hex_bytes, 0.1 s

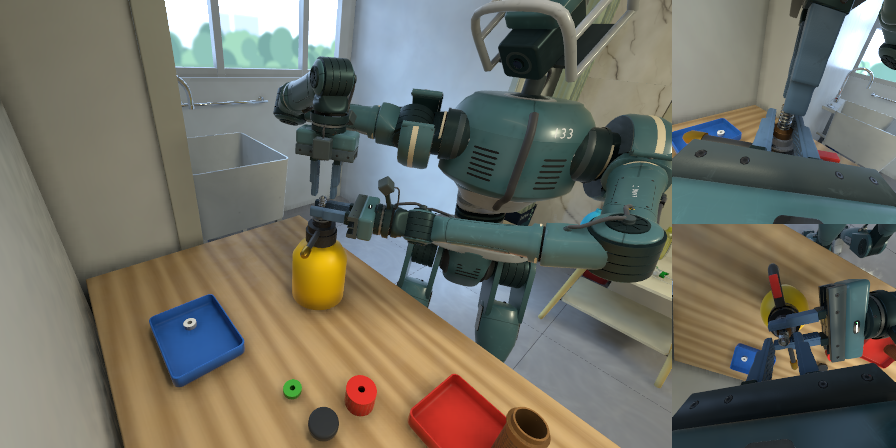R -5 260 587, -1 100 0, 97 1 -24, 28. L -14 300 587, -97 0 25, 25 0 97, 23. Base. Camera 534, 4 50 87, 100 -7 0

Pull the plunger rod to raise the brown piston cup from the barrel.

800801828800800800BF8800800800800800800D71800800800
